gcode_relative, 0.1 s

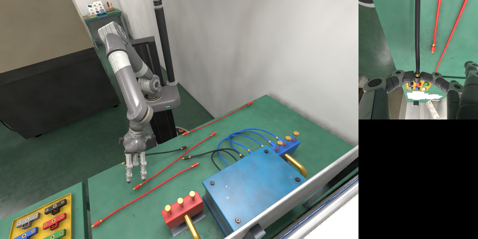R 580 -135 151, 16 -44 -88, 94 33 0, 10, tips 0 -19 158, 30 114 165, 0 14 160, -30 99 175. Base. Camera 1047 119 811, -72 3 -70, 16 98 -12

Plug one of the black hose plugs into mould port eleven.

G91 G1 X5.4 Y10.5 Z25.4 A0.0 B0.0 C4.6 S0.0
M100 (index) 0.0 -2.9 1.0
